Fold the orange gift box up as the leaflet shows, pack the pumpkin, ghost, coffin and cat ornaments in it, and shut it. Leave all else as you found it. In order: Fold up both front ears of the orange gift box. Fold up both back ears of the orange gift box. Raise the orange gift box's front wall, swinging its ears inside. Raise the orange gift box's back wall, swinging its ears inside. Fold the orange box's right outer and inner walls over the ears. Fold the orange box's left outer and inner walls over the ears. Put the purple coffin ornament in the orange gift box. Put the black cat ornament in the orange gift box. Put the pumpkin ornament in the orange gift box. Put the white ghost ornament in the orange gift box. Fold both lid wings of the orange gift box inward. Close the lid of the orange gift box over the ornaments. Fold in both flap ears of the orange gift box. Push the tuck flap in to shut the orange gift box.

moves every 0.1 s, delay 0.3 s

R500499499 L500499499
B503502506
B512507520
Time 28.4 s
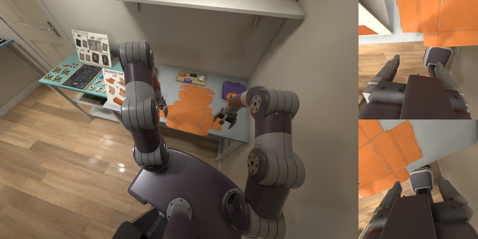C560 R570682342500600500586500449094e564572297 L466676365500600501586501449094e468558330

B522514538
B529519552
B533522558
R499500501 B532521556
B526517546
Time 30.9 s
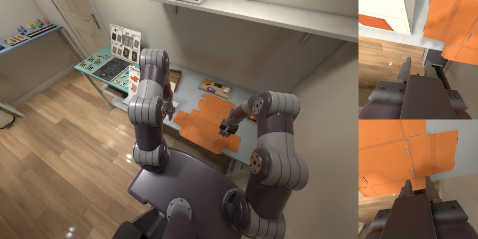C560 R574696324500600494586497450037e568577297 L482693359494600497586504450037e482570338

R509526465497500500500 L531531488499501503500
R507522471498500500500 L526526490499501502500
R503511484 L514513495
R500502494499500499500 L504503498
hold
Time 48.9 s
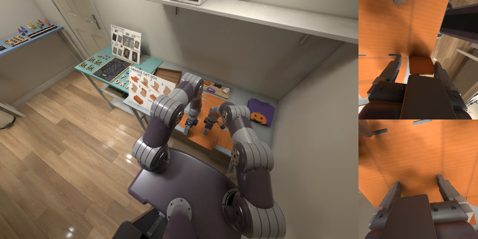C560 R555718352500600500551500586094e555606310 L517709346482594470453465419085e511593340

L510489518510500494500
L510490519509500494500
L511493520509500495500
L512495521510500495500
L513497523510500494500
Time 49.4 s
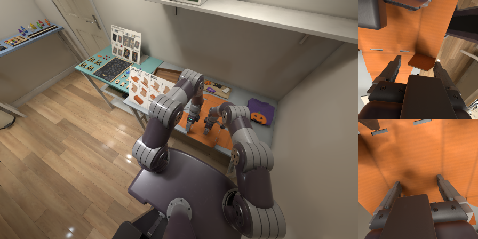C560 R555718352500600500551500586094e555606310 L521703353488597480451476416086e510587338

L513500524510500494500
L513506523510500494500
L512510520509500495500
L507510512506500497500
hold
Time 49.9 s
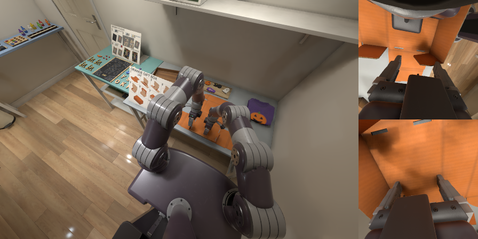C560 R555718352500600500550500586094e555606310 L527700363497600495449494414084e509584337

hold
L499507499
R499510498
R499492498
R499470498 L498507498
R499450500
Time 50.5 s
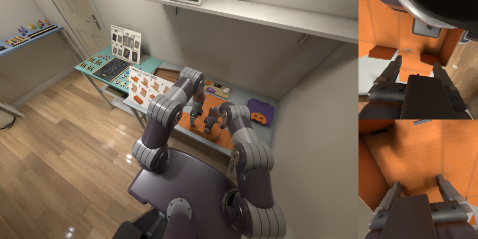C560 R555718352500600500550500586094e555606310 L529701366499600499449498414084e510585337

R498446496
R492456485498500501500
R487473474495501503500 L498506497502500499500
R489503477495502503500
R493530486496501502500
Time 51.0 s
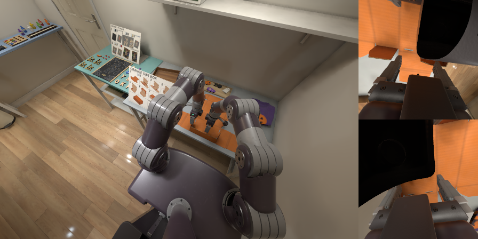C560 R554699349500600501549500587094e554586304 L529701365499600498450498414084e509585336

R498546495
R500549500
R501537500
R500522499
R500513500
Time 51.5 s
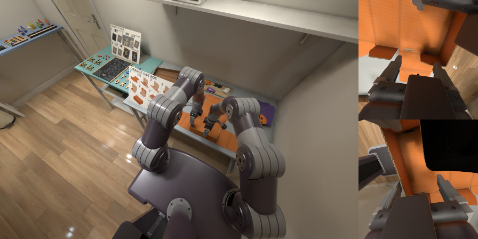C560 R550709342496600494550507586094e553597307 L529701365499600499450499414084e509584336

R500510499 L499503497
R500511499 L501487502
L506472511502500499500
L516477529505500497500
L524495541507500496500
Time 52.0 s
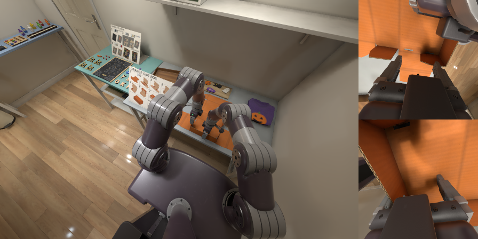C560 R550718343497600496550505586094e553602308 L529701366499600499449499414084e510583337

R500509499 L527507547507500496500
R500509499496500502500 L526514545507500496500
L516529529505500497500
L506542512
L501541502
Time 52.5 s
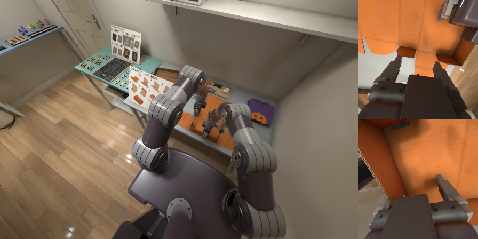C560 R550718343498600498551503586093e553601308 L539695383505600508450510414084e511589340

L500531500
L500517500
hold
hold
hold
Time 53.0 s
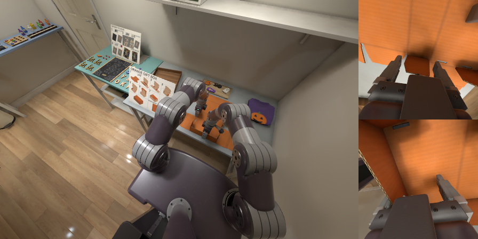C560 R550718343498600498551503586093e553601308 L542712388506599511450513414084e513604343

hold
hold
L500501501
L500502502
hold
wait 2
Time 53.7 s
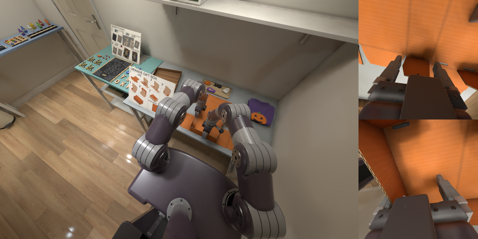C560 R550718343498600498551503586093e553601308 L542713388507599512450514415084e513605344

R500511500 L498499498500499500500
R500513500 L495499496501499499500
R500500501500500500500 L501501501500500500500
hold
hold
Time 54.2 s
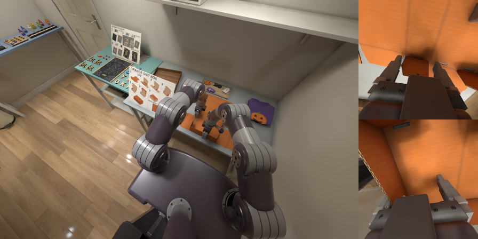C560 R550718343499600498551503586093e552601308 L541713387507599512451514414084e513603343

hold
hold
L499499498
R500499498 L500498501
R500497499 L503496506
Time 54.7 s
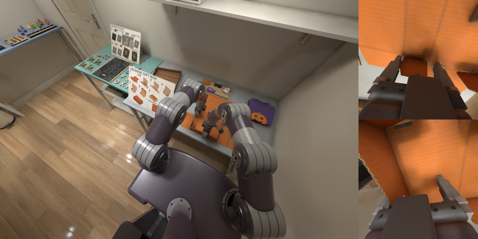C560 R550718343499600499551501586094e552601307 L542713387507599512450514414085e513604342

R500496499 L505494508
L504496504
R500498499
hold
hold
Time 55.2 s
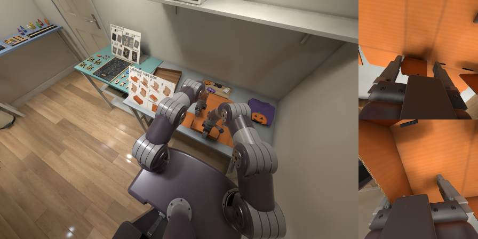C560 R550717342499600498551502586094e552600306 L543712390507599512450513414084e513604342

hold
hold
L500498498
L500498497
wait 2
R501499500499500501500 L499499500
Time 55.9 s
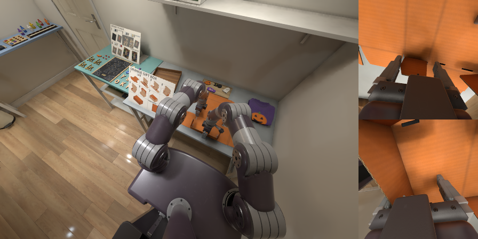C560 R550717342499600498551502586094e552600306 L543711389507599512450514414085e513604342

R506499507497498502500 L498502504500498500500
R509499514495496502500 L498504507500496500500
R507499511496496502500 L498504505
R503501504
R501507499
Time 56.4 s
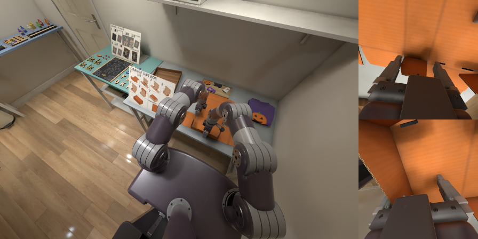C560 R552716346497600494548507587094e554603308 L543712391506599512453514413085e513606343

R500512498
R500511498 L500500499
hold
hold
hold
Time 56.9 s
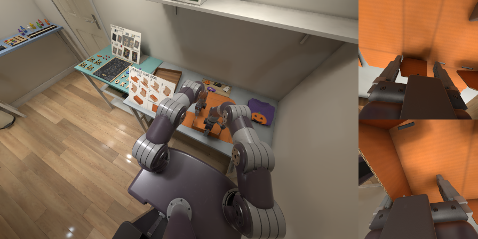C560 R553718348497600495547506588093e555605309 L543712393507599512453514413085e513607345

hold
R500514498 L498500500500497500500
R500517499 L497500502501494500500
R500518498 L496499501506496498500
L497497499511498495500
